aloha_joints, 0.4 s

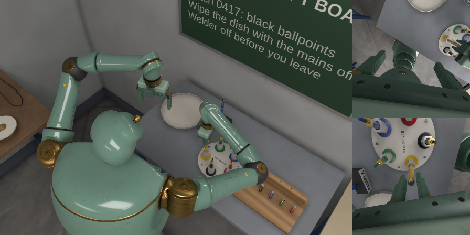R joints 72 46 -59 115 132 -139 -146, 440 -222 997, 0 0 -100, -99 16 0, 23. L joints 129 11 -92 89 -98 117 -140, 412 -1 1201, 0 0 -100, 0 -100 0, 110. Torso joints 327. Base. Camera -318 -401 2166, 56 24 -79, 36 -93 -3
[2.255, 0.198, -1.600, 1.557, -1.707, 2.035, -2.447, 1.00, 1.264, 0.810, -1.026, 2.000, 2.304, -2.417, -2.548, 0.21, 0.327, 0.000, 0.000, 0.000]

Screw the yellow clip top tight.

[2.255, 0.197, -1.600, 1.557, -1.707, 2.035, -2.446, 1.00, 1.261, 0.809, -1.024, 1.998, 2.301, -2.418, -2.556, 0.00, 0.327, 0.000, 0.000, 0.000]
